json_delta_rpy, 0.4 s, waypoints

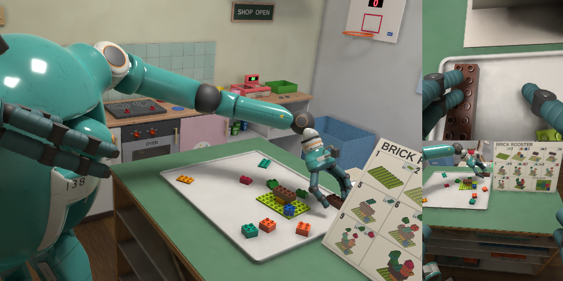R 338 -285 412, 48 75 -46, 85 -53 2, 126, tips 0 -75 146, 12 74 147, -12 74 147. L 683 382 52, 54 -37 -76, -66 -74 -12, 61, tips 0 40 145, 12 -38 147, -12 -39 147. Base. Camera 614 -641 591, -27 89 -38, 95 31 6

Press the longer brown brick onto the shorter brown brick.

{"right": {"position": {"x": -0.1, "y": 0.2, "z": 0.6}, "rotation": {"roll": -0.1, "pitch": 0.2, "yaw": -0.1}}, "left": {"position": {"x": -0.9, "y": -0.2, "z": -10.2}, "rotation": {"roll": 0.4, "pitch": 0.9, "yaw": 0.3}, "grip": 0.49, "thumb": {"thumb_x": 0.0, "thumb_y": 0.2, "thumb_z": 0.0}, "index": {"index_x": 0.0, "index_y": -0.4, "index_z": 0.0}, "middle": {"middle_x": 0.0, "middle_y": 0.1, "middle_z": 0.0}}, "base": {"forward": -0.2, "left": 0.1, "turn_left": 0.0}}
